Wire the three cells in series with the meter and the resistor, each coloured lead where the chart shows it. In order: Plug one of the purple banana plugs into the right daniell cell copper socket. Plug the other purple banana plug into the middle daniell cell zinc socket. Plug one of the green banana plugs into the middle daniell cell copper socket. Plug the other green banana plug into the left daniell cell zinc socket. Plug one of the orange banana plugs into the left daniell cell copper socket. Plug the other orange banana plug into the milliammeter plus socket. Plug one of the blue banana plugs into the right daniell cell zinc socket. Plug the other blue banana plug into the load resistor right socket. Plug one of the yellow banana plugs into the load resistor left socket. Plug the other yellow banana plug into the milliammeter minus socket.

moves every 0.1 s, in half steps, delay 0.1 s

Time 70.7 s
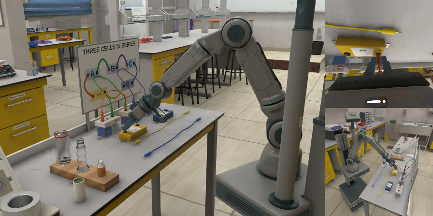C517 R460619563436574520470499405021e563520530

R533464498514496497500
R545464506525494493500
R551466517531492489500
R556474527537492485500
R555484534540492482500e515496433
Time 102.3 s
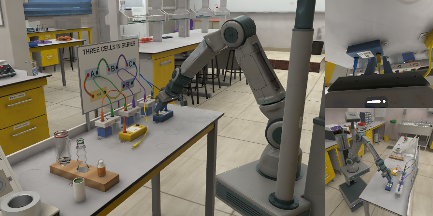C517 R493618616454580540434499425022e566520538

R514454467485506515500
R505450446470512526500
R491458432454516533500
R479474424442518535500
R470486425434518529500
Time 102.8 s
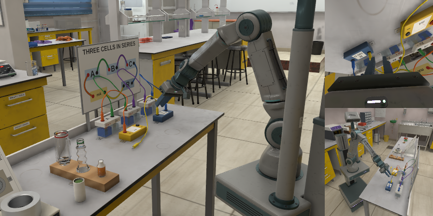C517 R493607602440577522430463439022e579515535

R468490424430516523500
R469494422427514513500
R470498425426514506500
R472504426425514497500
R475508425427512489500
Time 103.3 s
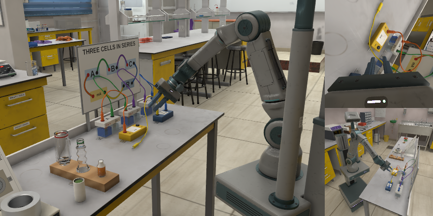C517 R485606583432572483430430487022e575516538

R477510426430510480500e453522515
R478514426432508472500
R478520426435508464500
R481524431439508460500
R483528437447506456500
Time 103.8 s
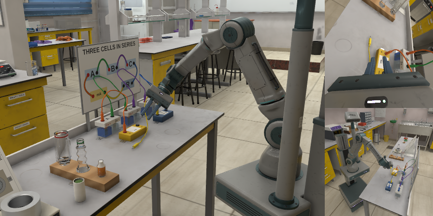C517 R479610564448566446415457530022e562523543

R487532443455504456500
R491536453467502460500
R493540465475502466500
R495538481484502476500
R497528490493500486500
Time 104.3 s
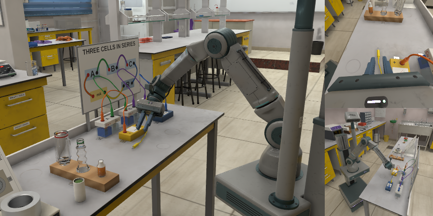C517 R477620553467562429408497539022e550532547

R500516496498500495500
R499508497499500497500
R501504498
hold
hold
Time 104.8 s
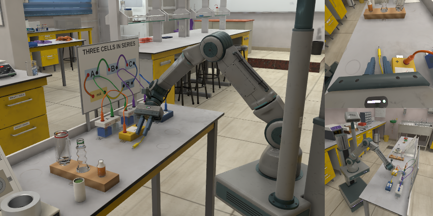C517 R477622552469562428408500539022e549534547

hold
hold
R492508484495500502500
R482516465492502503500
R479524457492502503500
R481524462495502502500
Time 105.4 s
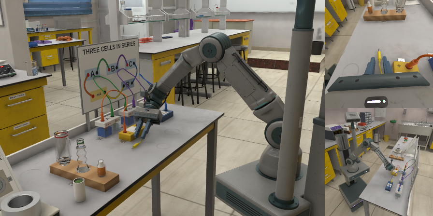C517 R474625546468559426408500540022e547535547

R487526473e481512492
R493522486e485512494
R500514496
hold
hold
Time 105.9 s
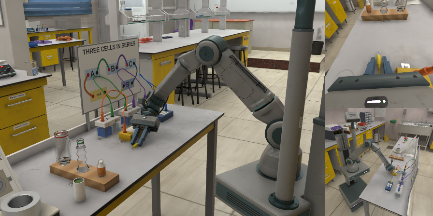C517 R472629543467558425409500541021e544537546

R500502500500498500479
hold
hold
hold
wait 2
R498480504506500507500
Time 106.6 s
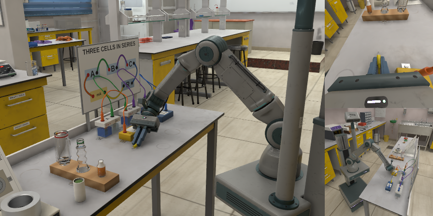C517 R472629543468557425408501540010e544538546

R497458507511500515500
R498434516521498528500
R498428527529494540500
R499434534541490547500
R499448540551490549500
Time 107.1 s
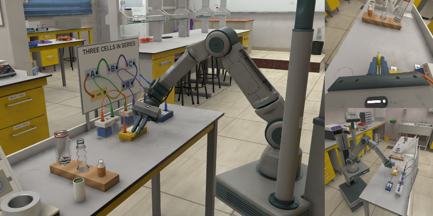C517 R472615548454562436411467533010e556527542

R498460542558488548500
R499468545561486542500
R501474546565484536500
R503476546568484530500
R503480546571480523500
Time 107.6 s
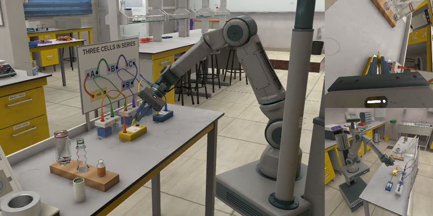C517 R471606559436569466429430491010e569518536

R503484546571478516500
R504488547572478508500
R507490546573476502500
R506496548571474495500e506492474
R504502547570474488500
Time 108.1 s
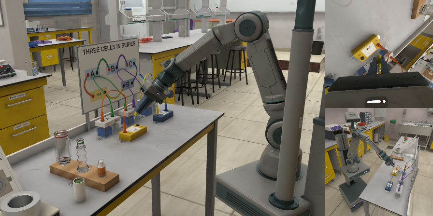C517 R473604572436577499442451435010e575515530

R502508542563474483500
R501514539554476479500
R500528532541478478500
R495536524531484482500
R494534515520490489500
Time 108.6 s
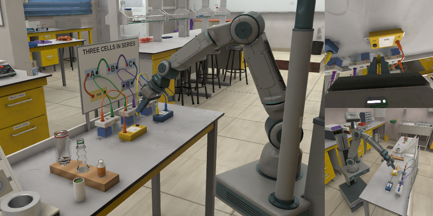C517 R473609581447582522454494411010e568517526

R495524507509494495500
R497516503503498497500
R499508502
hold
hold
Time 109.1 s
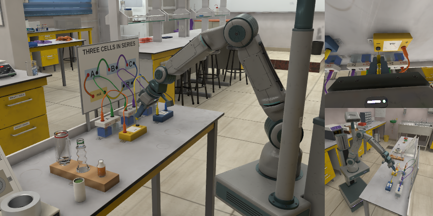C517 R472613582449582525456500410010e565519526

R500500500
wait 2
R500506500
R502510501
R502512501
R500510500
